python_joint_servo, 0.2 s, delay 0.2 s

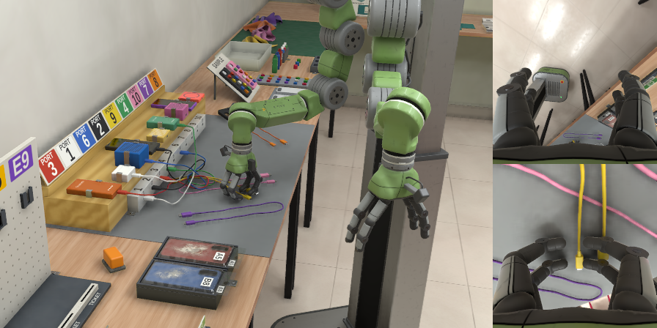R joints -15 -26 26 89 144 110 -48, 340 -128 2, -1 0 -100, -89 -46 1, 22, tips 18 -19 131, 18 19 130, -18 19 131, -18 -19 131. L joints 66 -16 83 47 117 152 -124, 249 578 255, 0 0 -100, 100 10 0, 126, tips 18 74 147, 18 -74 147, -18 -74 147, -18 74 147. Torso joints 823. Base. Camera 847 1561 893, -27 -87 -41, -96 28 3
right.servo_j([-0.261, -0.448, 0.456, 1.561, 2.521, 1.917, -0.835])
right.gripper.move(0.022)
right.move_thumb(0.018, -0.019, 0.131)
right.move_index(0.018, 0.019, 0.130)
right.move_middle(-0.018, 0.019, 0.131)
right.move_ring(-0.018, -0.019, 0.131)
left.servo_j([1.154, -0.280, 1.450, 0.823, 2.041, 2.645, -2.156])
left.gripper.move(0.126)
left.move_thumb(0.018, 0.074, 0.147)
left.move_index(0.018, -0.074, 0.147)
left.move_middle(-0.018, -0.074, 0.147)
left.move_ring(-0.018, 0.074, 0.147)
torso.move(0.823)
base.move(0.000, 0.000, 0.000)

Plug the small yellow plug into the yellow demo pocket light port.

right.servo_j([-0.262, -0.428, 0.446, 1.541, 2.529, 1.902, -0.826])
